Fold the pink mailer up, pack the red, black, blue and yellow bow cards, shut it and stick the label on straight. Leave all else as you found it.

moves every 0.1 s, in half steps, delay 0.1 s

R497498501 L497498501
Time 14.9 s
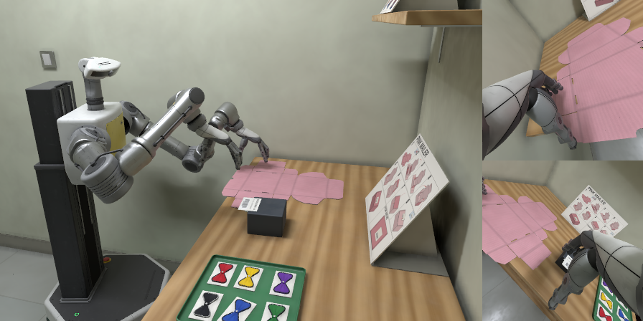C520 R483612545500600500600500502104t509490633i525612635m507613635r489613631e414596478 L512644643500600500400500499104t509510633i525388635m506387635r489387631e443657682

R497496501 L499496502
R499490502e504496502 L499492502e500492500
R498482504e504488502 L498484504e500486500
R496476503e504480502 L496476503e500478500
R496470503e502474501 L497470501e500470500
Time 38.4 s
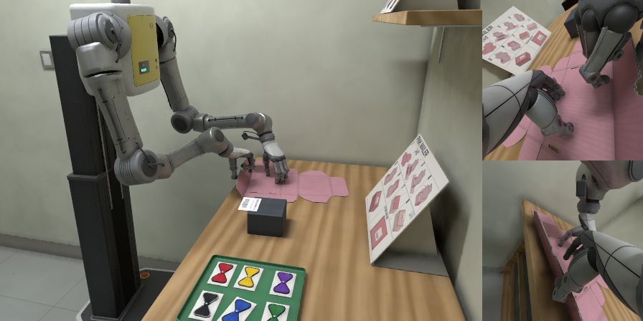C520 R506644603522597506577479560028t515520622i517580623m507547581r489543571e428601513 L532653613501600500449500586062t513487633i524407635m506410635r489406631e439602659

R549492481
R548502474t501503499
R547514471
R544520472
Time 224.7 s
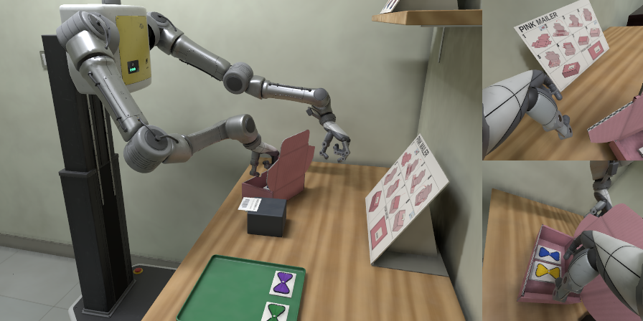C520 R521631569500600508587496549028t515520622i517582624m507547581r489543571e435582491 L588626591480595476423499563023t515477622i517422623m507453581r489457571e496554634

R489502490505538498500t500500499i500499500r499500500
R491502491507538499500t500503499i500497499m500500499r500500499
R490502489506538501500t500501500i500501500m500500501r501500500e469530529 L494496499
R489502490506538501500m500500501e472526531
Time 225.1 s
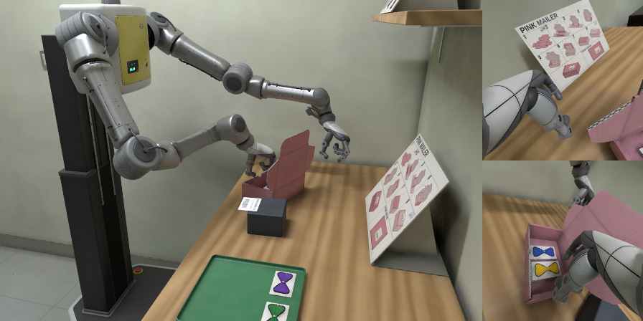C520 R519631567503599512597495523025t515521622i517579623m507547579r489543571e426590497 L588626591480595476422500563023t515477622i517422623m507453581r489457571e497554633

R490502489506538501500i500502501
R489502490506538501500
R489500490504538500500i500499500
R488500492504538500500
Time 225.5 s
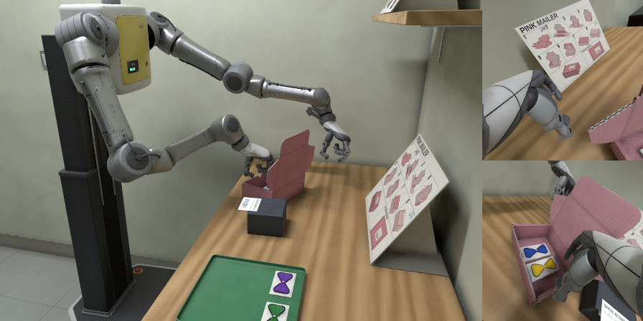C520 R518631565505599516600495496027t515521622i517581624m507547580r489543571e419595504 L588626591480595476422500563023t515477622i517422623m507453581r489457571e497553633

R489500490506538501500t500501500
R489502490506538501500
R490504489506538501500e486514535
R489502490506538501500e497506521
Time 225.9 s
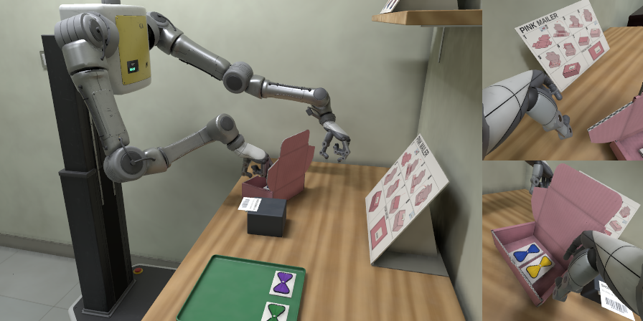C520 R516632563510598519595497469026t515521622i517580623m507547580r489543571e414599512 L588626591480595476422500563023t515477622i517422623m507453581r489457571e497553633

R489502490506538501500e505500509
R489506490504536500500e509498504
R491518491504534500500e511498501
R493528492504528500500e509498500
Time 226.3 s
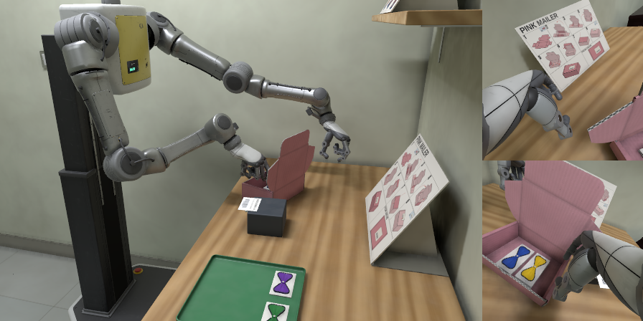C520 R514633561514597520584499445026t515521622i517580623m507547580r489543571e414600513 L588626591480595476422500563023t515477622i517422623m507453581r489457571e497553633

R494530495502516501500e506498501
R496530498e502498501
R497534501
R497536501
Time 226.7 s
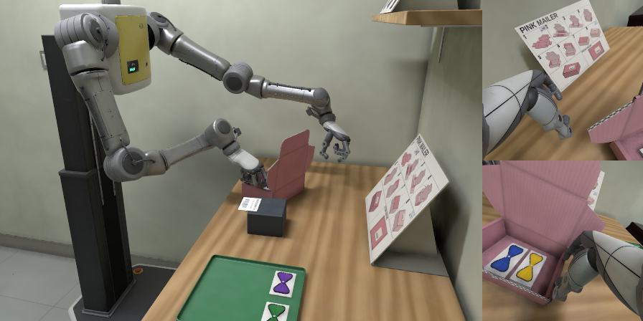C520 R514639560517597520578500437026t515521622i517580623m507547580r489543571e414599513 L588626591480595476422500563023t515477622i517422623m507453581r489457571e497553633

R496536500t500501501i500499501
R496534498t500505501i500495500m500500498r500500499
Rt500509501i501490500m500500496r500500497
Rt500512500i501488499
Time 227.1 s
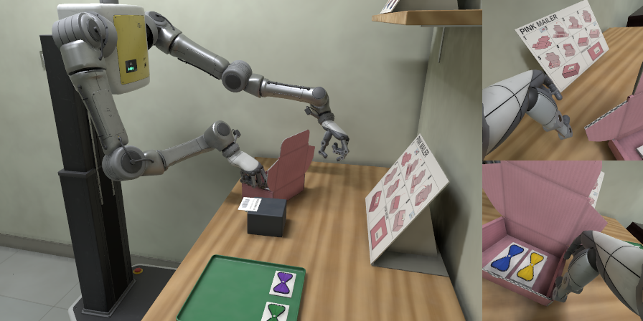C520 R514639560518596520578499437026t515521619i517580621m507547579r489543570e414599514 L587625591480595476422500563023t515477622i517422623m507453581r489457571e497552633

Rt500511501m500500497r500500497
R500532496499500502500t500510501m500500497r500500497
Rt500505502i500502502m500500497r500500497 L501502498
R503530495t500503503i499505503m500500497r500500497 L502502496
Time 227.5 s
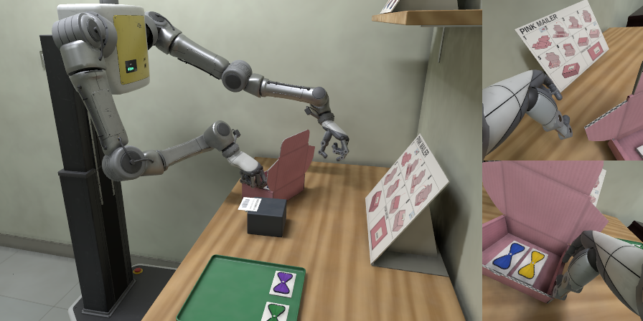C520 R513640561516596521578501437018t516524619i518569620m507547575r490543566e414600514 L587625592480595476422500563023t515477622i517422623m507453581r489457571e497552633

Rt500502503i499506503m500500497r500501497
Rt500501503i499507503m500501497
Rt500500503m500501500r500501500
Ri499508503m500500502r500500502
